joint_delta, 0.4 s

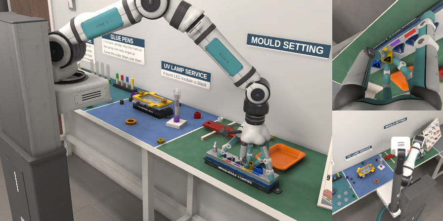R joints 58 57 76 1 46 -60, 403 -542 61, 2 0 -100, 100 2 2, 19, tips 0 -16 145, 100 -33 140, 12 15 147, -12 13 147, -94 -30 144. Torso joints 737. Base. Camera -470 -1050 633, 64 67 -37, 72 -69 1

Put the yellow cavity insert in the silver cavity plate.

R500500500500500500514t500491500i506498496m504507499r496509499l491497494 B500500500
